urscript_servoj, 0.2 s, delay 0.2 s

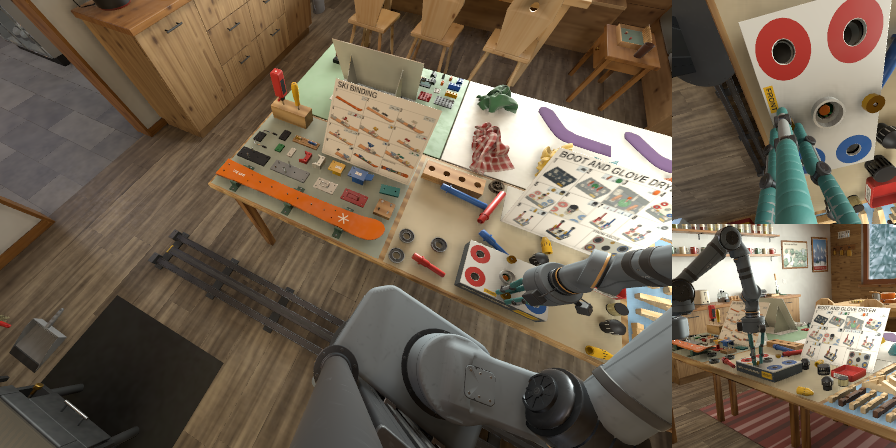R joints 73 -69 41 127 -3 13 -135, 402 -167 68, 0 0 -100, 79 61 0, 25. Torso joints 815. Base. Camera -10 205 827, 35 25 -90, 58 -81 0
servoj([1.2732, -1.2121, 0.7210, 2.2220, -0.0461, 0.2282, -2.3609])
rq_move(205)
set_torso([0.815])
set_base([0.000, 0.000, 0.0000])

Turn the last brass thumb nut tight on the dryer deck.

servoj([1.2605, -1.1937, 0.7199, 2.2276, -0.0443, 0.2227, -2.0655])
rq_move(227)
set_base([0.000, 0.000, -0.0004])
